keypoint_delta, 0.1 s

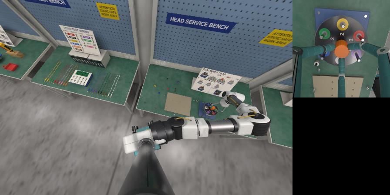R 730 1039 281, -1 100 -1, -65 -2 -76, 29, tips 0 -21 199, 19 11 200, -17 11 199. Base. Camera 1179, -1 93 36, 100 1 0

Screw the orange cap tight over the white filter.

R499504500491501488511501510t500516495i478487492m520487493 B500500500
